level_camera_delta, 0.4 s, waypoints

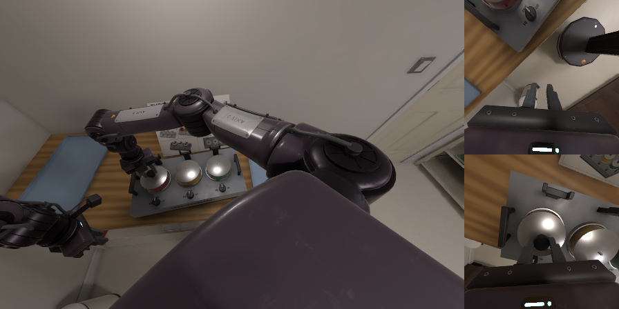R -355 598 319, 1 100 0, 84 -1 55, 31. L -406 542 62, 0 100 0, 75 0 -66, 20. Base. Head -45 55. Camera 759, 0 82 57, 100 0 0

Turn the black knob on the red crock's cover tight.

R500503501500502500512 L499501500 B500500500
